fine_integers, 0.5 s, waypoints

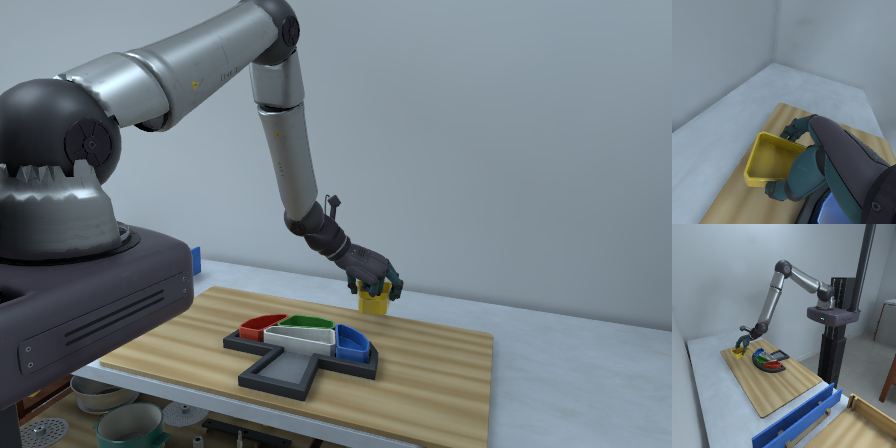R 657 -126 103, 44 2 -90, 14 -99 5, 67, tips 15 5 124, 24 86 125, 6 87 125, -10 41 58, -21 41 53. Base. Camera -260 -448 501, 88 40 -25, 42 -91 3
65725,-12558,10326,30326,2387,7111,6691,1462,463,12423,2355,8645,12540,619,8665,12540,-957,4110,5780,-2148,4096,5284,0,0,0

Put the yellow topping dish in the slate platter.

62036,-11509,10388,30079,9115,7147,5223,1589,1770,12411,2268,7949,12529,611,8061,12454,-1017,4365,5558,-2146,4181,5107,-5,4,0
